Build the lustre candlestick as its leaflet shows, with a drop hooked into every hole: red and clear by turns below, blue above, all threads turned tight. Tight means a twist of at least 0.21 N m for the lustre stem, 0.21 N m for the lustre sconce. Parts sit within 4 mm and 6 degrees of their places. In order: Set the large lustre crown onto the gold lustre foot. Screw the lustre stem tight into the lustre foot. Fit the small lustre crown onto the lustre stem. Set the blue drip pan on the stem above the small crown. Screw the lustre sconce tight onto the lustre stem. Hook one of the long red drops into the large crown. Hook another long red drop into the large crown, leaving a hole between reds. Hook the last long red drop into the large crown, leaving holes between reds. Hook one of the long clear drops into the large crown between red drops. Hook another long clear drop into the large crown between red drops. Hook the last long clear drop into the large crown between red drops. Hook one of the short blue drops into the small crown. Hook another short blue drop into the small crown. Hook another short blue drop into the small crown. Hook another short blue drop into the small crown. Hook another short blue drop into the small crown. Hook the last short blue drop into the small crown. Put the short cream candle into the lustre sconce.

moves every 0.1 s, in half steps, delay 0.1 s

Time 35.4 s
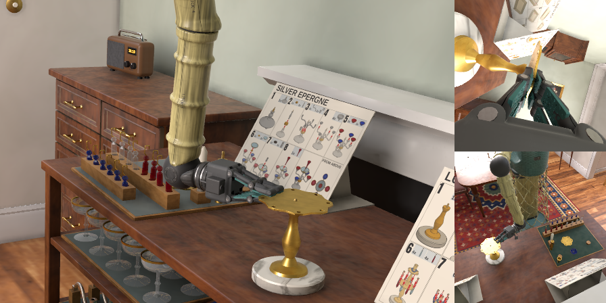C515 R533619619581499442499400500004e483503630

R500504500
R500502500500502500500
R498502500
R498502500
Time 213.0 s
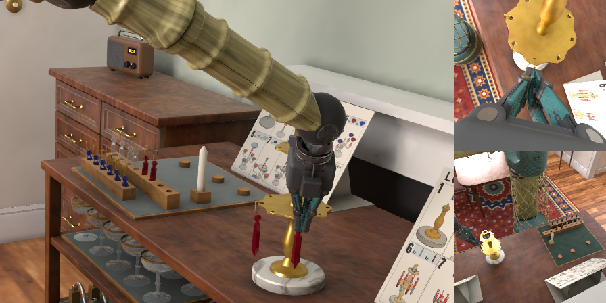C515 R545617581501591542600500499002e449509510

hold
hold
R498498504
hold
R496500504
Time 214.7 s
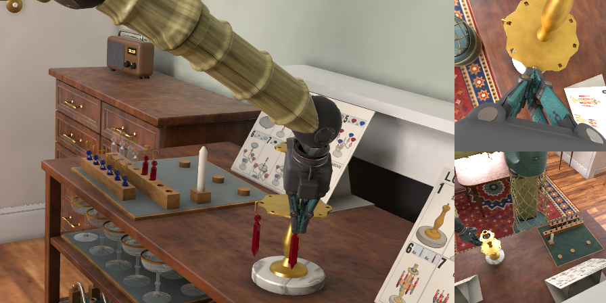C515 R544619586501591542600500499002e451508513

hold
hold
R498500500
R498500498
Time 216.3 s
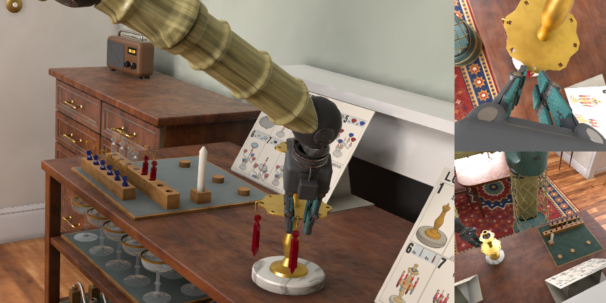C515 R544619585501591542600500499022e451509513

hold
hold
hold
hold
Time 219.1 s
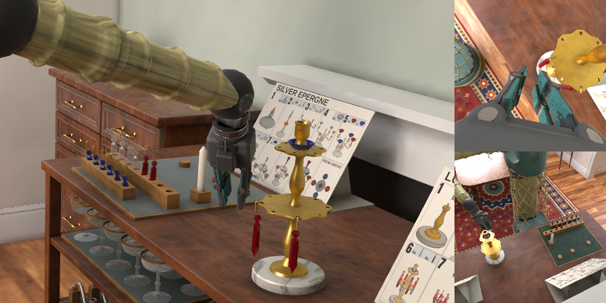C515 R511612601512591540596500471022e431519495

R455498606500518500500
R455500604500518500500
R455502602500518500500
R457502600500518500500e557466559
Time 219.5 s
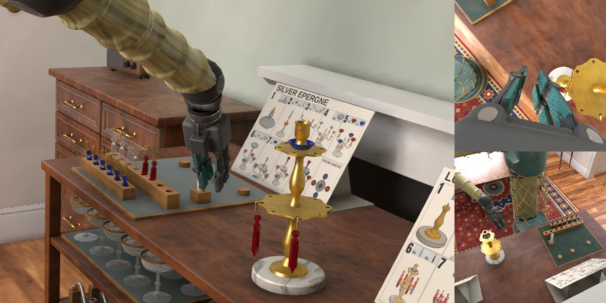C515 R501612624517591538591500459022e447505509

R459504598500518500500e555476562
R460504594502518500500
R462504592502518502500
R464504588502518502500
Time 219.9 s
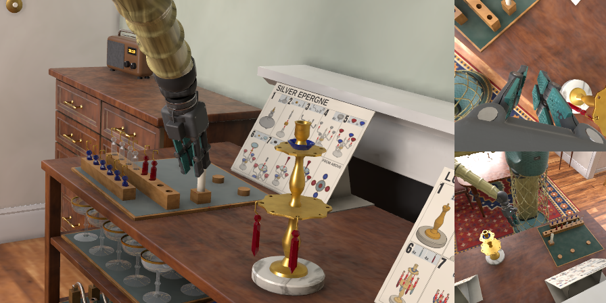C515 R491612647523591535585499447022e462500527

R460504592502518500500
R457502602500518500500
R453500606500518500500
R453500604500518498500e547506608
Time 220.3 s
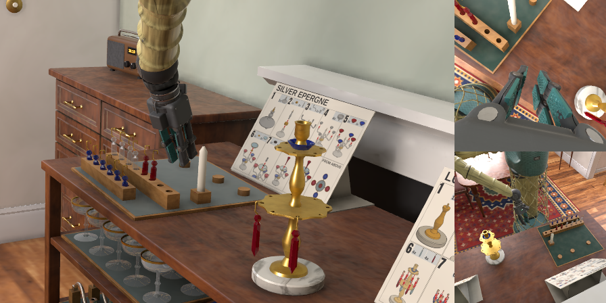C515 R482612668527591532577500436022e475498551

R455500600500518500500
R457502598502518500500
R459504598502518500500
R457502600500516500500
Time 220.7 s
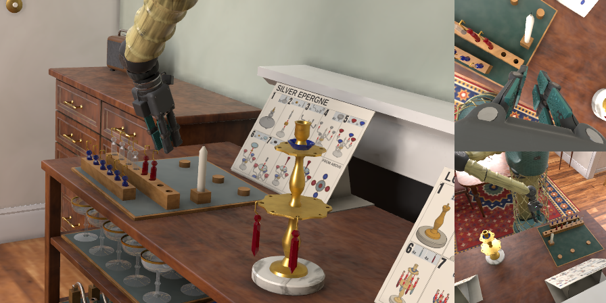C515 R473612690531591528567500426022e483501578

R453504602500516500500
R455508598502518500500
R462520586502516498500
R469530574500512498500
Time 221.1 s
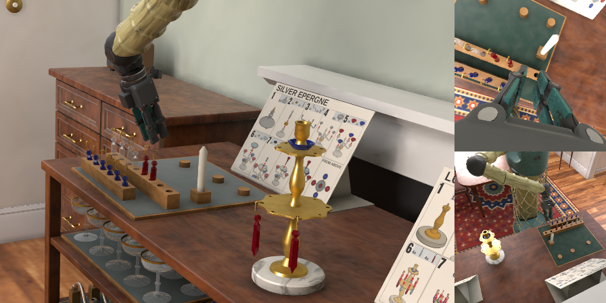C515 R463613712535591524556500417022e486504605

R475540555500508500500e499534570
R482542535500506500500
R491534516
R498522504
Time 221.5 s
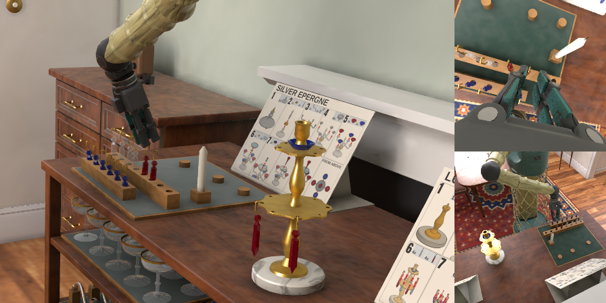C515 R459621722536591521551499414022e486512618

R500512500502500500500
hold
hold
hold
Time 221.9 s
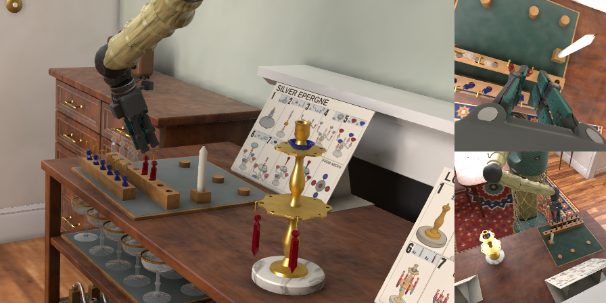C515 R459623723536591521551500414022e486513618

hold
hold
R500504500
hold
hold
R500502500
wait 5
R502516502
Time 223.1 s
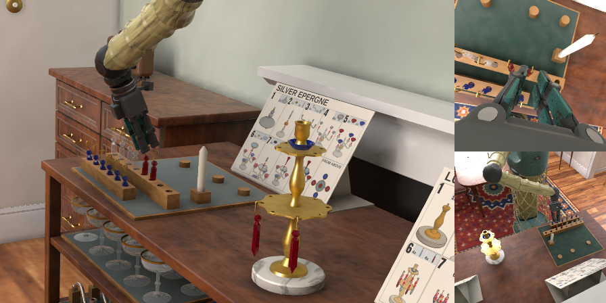C515 R459623723536591521551500414022e486513618

R504530504
R504534502
R502526502
R500516500
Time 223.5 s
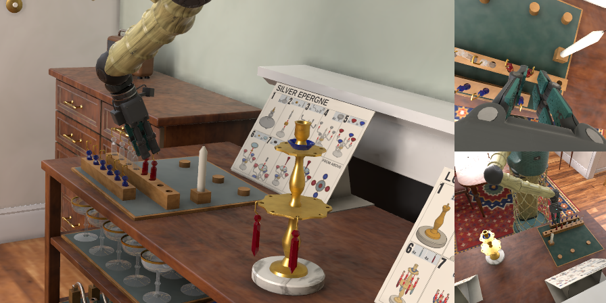C515 R460629723537591521551500414022e486517619

hold
hold
R500500502500500500478
hold
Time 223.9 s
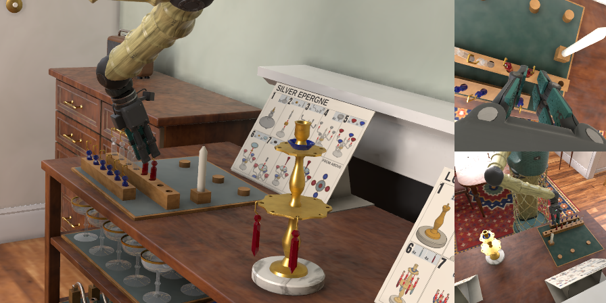C515 R460630723536591521551500414022e486517619

hold
R498502500
hold
hold
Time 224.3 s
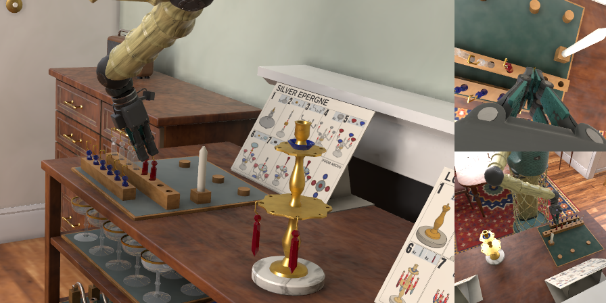C515 R460630723536591521551500414002e486517619

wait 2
R500494500
R500480500
R502460498500502500500
R506444494500504500500
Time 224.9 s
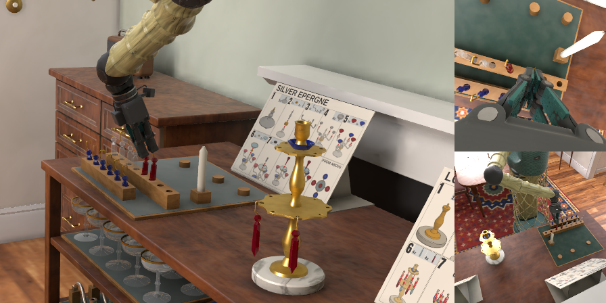C515 R460625723536591522550500414002e486514618

R517436485500510500500
R527438477498520500500
R542454466498530500500
R554474455498538500500
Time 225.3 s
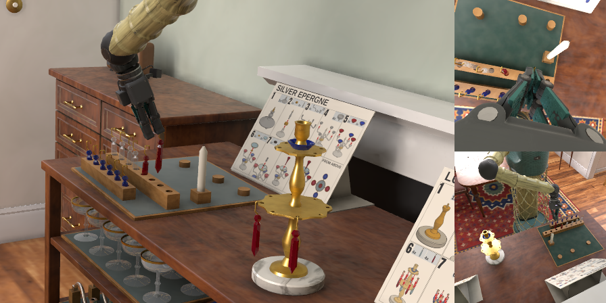C515 R466612718539591516538500407002e486505611

R564492447500544500500
R569502443500548500500
R571506441498550498500
R569506443498550498500e500508462
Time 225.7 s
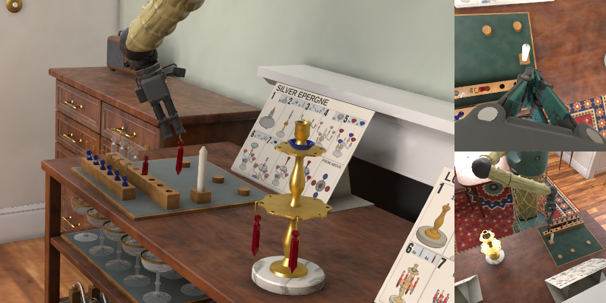C515 R481611705542591502504500400002e486505602

R567506443500550500500
R567506441500548500500
R569504441498548498500
R569506441498550498500
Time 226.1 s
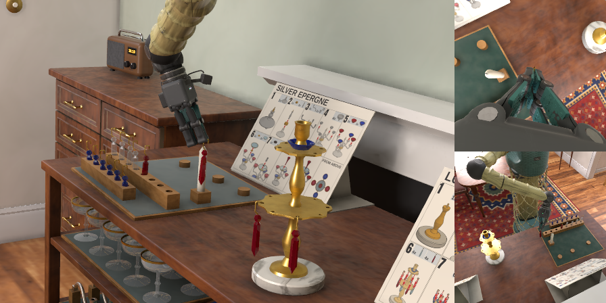C515 R496612692539591486467500406002e486508593

R567506443500550498500
R567506443500548500500
R569506441498548500500
R569504441498550498500e499510474
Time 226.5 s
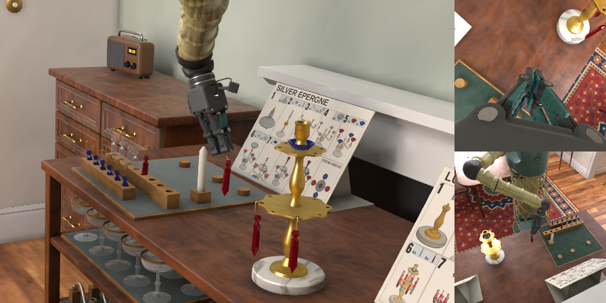C515 R511613679531591472434500424002e486510587

R567504443500548498500
R565506443500548500500
R567506443500548500500
R569504443498548498500
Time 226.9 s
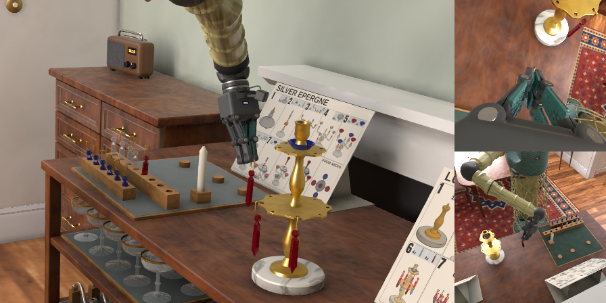C515 R526614666519591463411499454002e485513582

R567506441498548498500
R563506439500546498500
R555508433500542498500
R547510432500534498500e497514474
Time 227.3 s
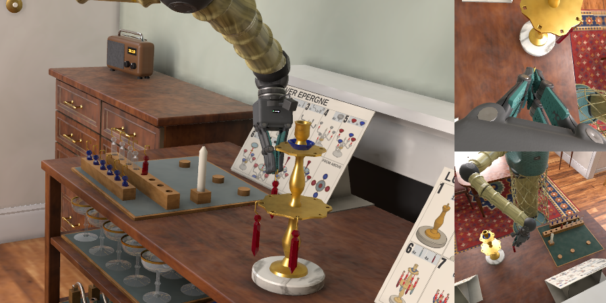C515 R540615652505591458401500487002e485515579

R533510438500524500500e495512468
R522510447498516500500
R510508463498508498500
R501508480
